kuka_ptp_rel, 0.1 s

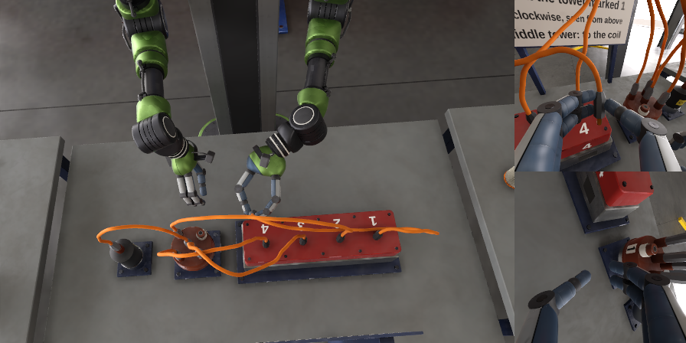R joints -7 -17 116 19 -100 14, 417 -123 101, 57 21 -79, 81 -25 53, 26, tips 0 -22 145, 12 21 146, -12 21 147. L joints -15 -19 111 67 -50 28, 502 16 200, 88 -33 -34, -36 -93 -3, 11, tips 0 14 143, 12 -14 146, -12 -14 145. Torso joints 729. Base. Camera 780 28 1040, -41 0 -91, 6 100 -3

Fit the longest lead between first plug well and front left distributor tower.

R: PTP_REL {A1 2.13, A2 -0.02, A3 -0.25, A4 -3.65, A5 -1.21, A6 -3.03}
L: PTP_REL {A1 -3.00, A2 1.93, A3 -3.86, A4 5.05, A5 2.97, A6 -6.57}
L: GRIP(0.0)
